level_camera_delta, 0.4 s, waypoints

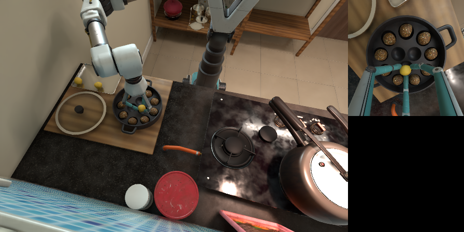R -128 700 402, 0 100 0, 95 0 30, 28, tips 0 -21 199, 16 10 200, -19 11 199. Base. Camera 759, 2 89 46, 100 -2 0

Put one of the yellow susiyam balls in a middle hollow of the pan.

R500513500500500500504t500497500i501501500m498501499 B500500500
